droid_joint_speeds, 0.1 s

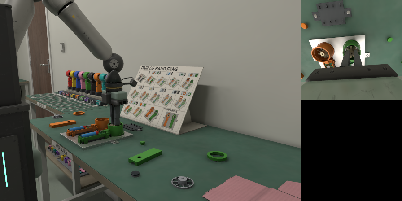R joints 82 20 -26 123 14 39 -27, -61 -398 62, 0 0 -100, -100 0 0, 12. Torso joints 425. Base. Camera -834 82 304, 75 -64 -18, -65 -76 -1

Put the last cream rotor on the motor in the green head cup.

[0.02, 0.04, 0.02, 0.01, 0.03, -0.05, -0.03, 1.00, 0.000, 0.000, 0.000, 0.00]
